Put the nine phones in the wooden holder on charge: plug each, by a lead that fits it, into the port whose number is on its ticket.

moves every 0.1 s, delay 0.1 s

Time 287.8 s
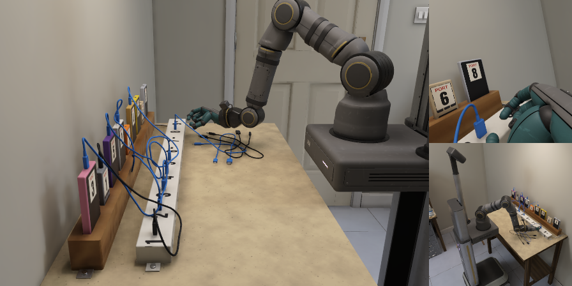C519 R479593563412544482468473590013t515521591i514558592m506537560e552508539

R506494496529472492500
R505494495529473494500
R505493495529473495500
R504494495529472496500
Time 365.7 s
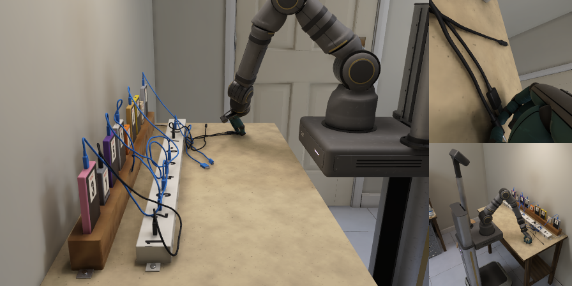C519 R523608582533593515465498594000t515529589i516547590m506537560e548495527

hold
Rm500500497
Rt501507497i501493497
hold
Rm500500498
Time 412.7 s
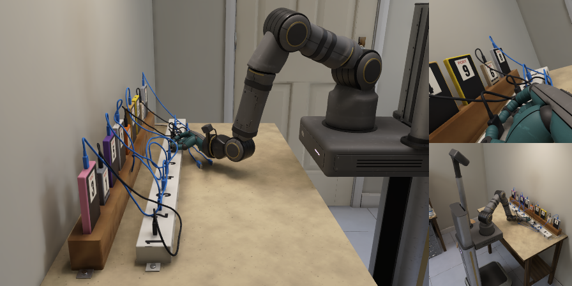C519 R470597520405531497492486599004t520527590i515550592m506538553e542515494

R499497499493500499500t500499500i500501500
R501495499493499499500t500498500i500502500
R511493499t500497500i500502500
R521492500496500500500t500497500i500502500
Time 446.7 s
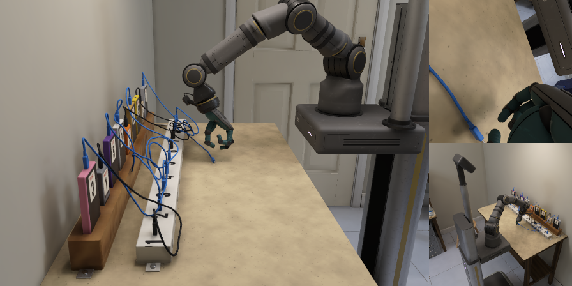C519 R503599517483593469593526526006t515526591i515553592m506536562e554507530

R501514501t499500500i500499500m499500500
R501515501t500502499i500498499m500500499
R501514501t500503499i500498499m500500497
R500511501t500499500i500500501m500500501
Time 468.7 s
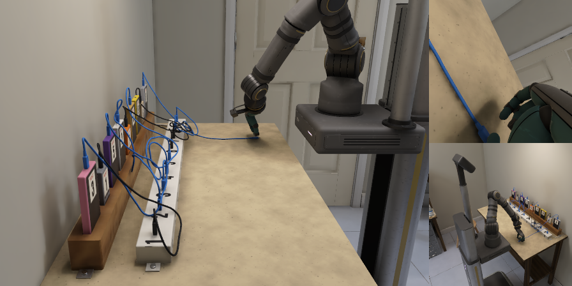C519 R535604570525597507486497599012t514522590i514557592m506537562e572495525

R499501497481502497500t500502500i500498500
R498502497481502497500i500498500
R498505498486501498500t500504499i500496499m500500498
R498508499t500499500i500499500m499500500
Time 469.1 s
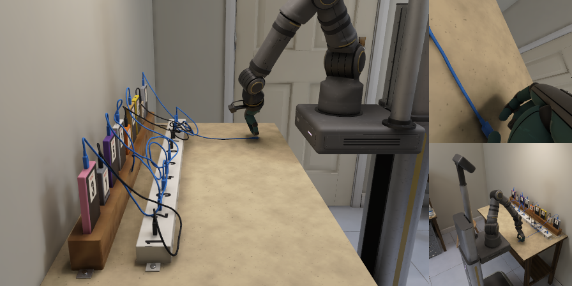C519 R534604568528595489488515598009t514524590i514555591m506537562e570491533

R499509500t500502499i500497499
R500507500t500499501i500501501
R500505500t500500501m500500501
hold
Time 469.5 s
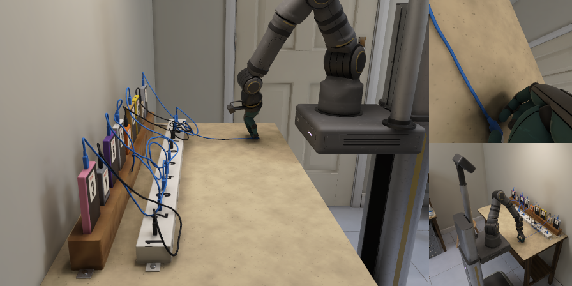C519 R534607567529594483489521597007t514525590i515553591m505536562e567491535

hold
hold
R500501500502500501500t500505500i500495500
R500501499504500501500
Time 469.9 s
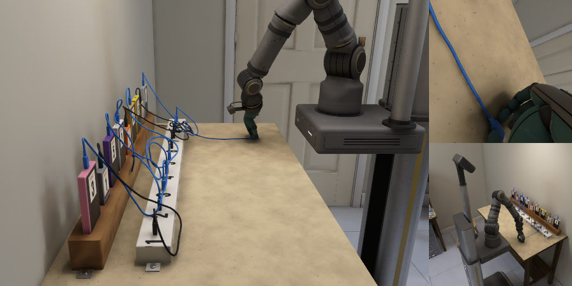C519 R534607567529594483489521597007t514525591i515554591m505536562e567491535

R500501499504500501500
R500500500503500500500t500498500i500499500
Rt500499499i500498499m500500499
Rt501501498i501497498m500500497
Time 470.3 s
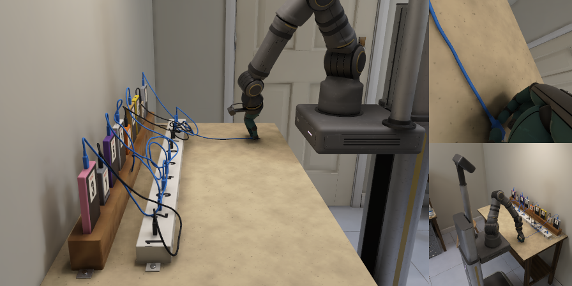C519 R534608567528595487489517598003t514527591i515550592m505536562e567492533

R499500500
Rt501503499i501496499m500500497
Rt500503499m500500497
hold
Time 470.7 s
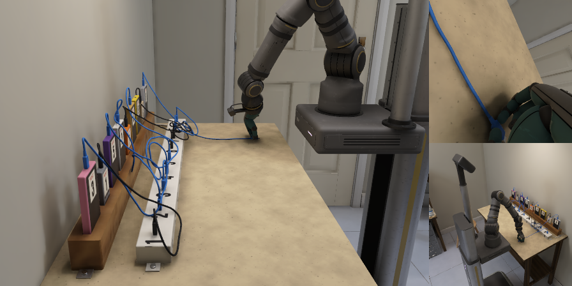C519 R534608567528595487489516598002t515527590i516549591m505536559e567492533

Rt500504499i500497499m500500497
hold
R500500501503500500500
R500501500508500501500m500501499
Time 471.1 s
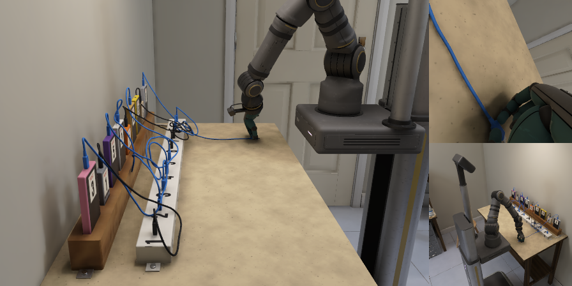C519 R534608567528595487488517598002t515528590i515548591m505536556e567492533

R500502500514500502500t500502499i500498499m500501500
R500503500517500502500m500500501
R500502500515500502500
R500502500
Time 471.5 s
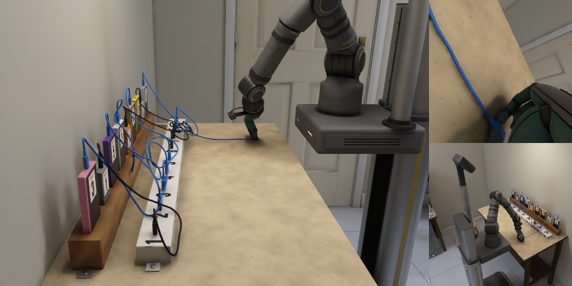C519 R534608567526597499488504599003t514527590i515548591m505537555e569496526

R500502501504500500500t500503499
Rt501504499
Ri501497499m500501500
Rm500501499
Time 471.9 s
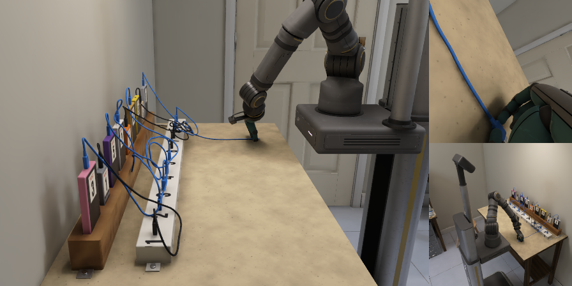C519 R534608567525597507488496599002t514527590i515548591m505537556e570499522

hold
Ri500497499m500500499
R500501501t501505499i500496499
R504499501t501508497i500494497m500500499
R509496500i501493497m500500499
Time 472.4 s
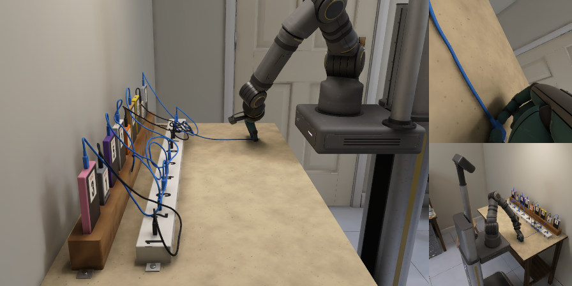C519 R534608567525597507488496599002t514528590i515548591m505537555e570499522

R516493499m500500498
R520491497t501505498i501495498
R523491497t501503499i501497499
R523491497m500500501
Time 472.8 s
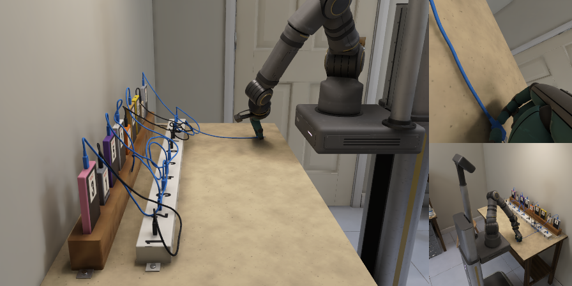C519 R539606566525597507488496599002t514528590i515548591m505537553e573496522

R516494498
hold
Rm500500501
hold
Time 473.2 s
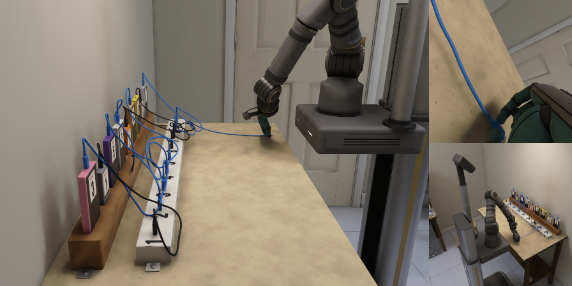C519 R544604566525596507488496599002t515528590i516548592m505537554e578493523

R500499501
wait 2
R494501507500498500500
R489503514499495500500
R484504519499493500500
R483504520499492500500
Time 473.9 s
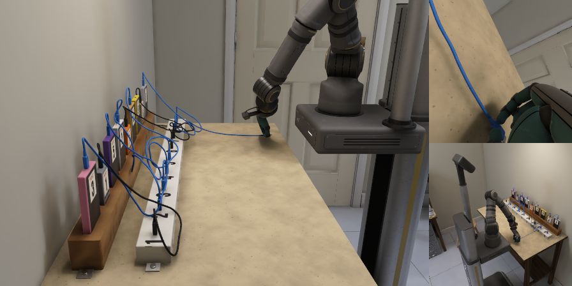C519 R543604567525596507486496599002t515528590i516548592m505537554e577494523

R483504520499492500500
R484504519499492500500
R488506514
R493507508
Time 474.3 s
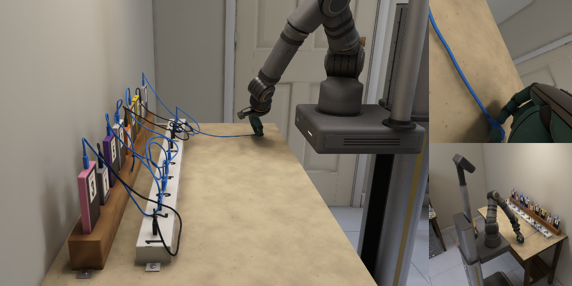C519 R538606574525596508478497597002t515528590i516548592m505537554e572495524

R497507503
R499505501500499500500
R500503501
Ri500496498
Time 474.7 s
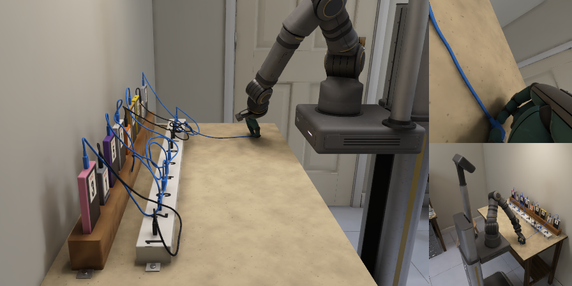C519 R536608576525596509475497597002t515528590i516548591m505537554e570498523

Rt501505499
Rt501506498i501495498m500500499
hold
Rt501507498i501494497
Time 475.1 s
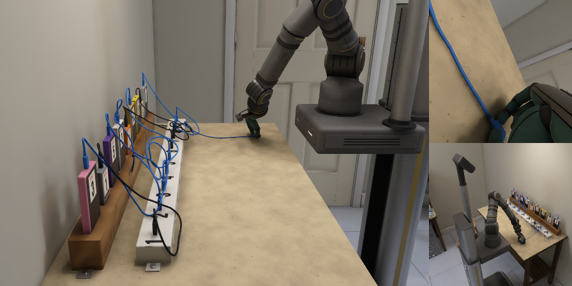C519 R536608576525596509474497597002t515528590i516548591m505537554e570498523

R499500501t501507497m500501499
hold
hold
hold
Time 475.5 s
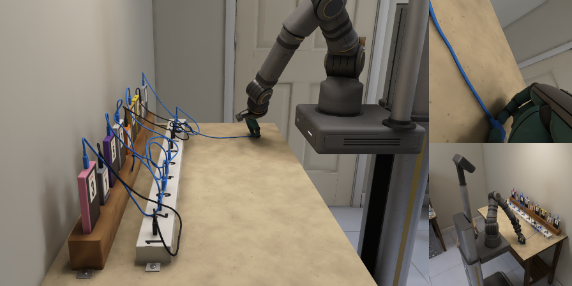C519 R536608576525596509474497597003t515528590i515548591m505538553e570498523

hold
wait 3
Rt501505498i501495498
Rt500502499i500499499
Rt500499500i500501500
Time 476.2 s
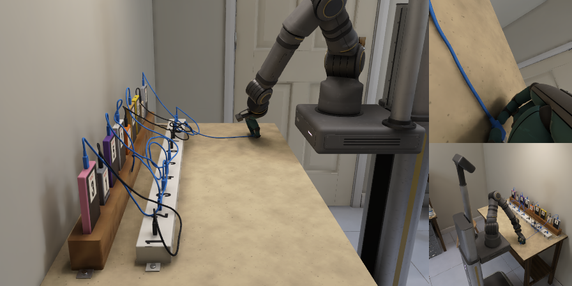C519 R536608576525596509475497597003t515528590i516548591m505538553e570498523

Rt500498500i500502500
hold
hold
hold
